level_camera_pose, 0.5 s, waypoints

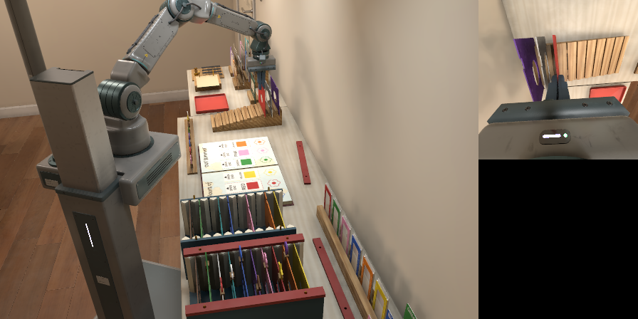R 55 689 1704, -1 100 0, -99 -1 -13, 1. Base. Camera 847, -3 52 85, 100 5 0
R514672676499600500401499487001 B500500500

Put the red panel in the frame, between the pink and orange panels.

R515651662499600500401499487000
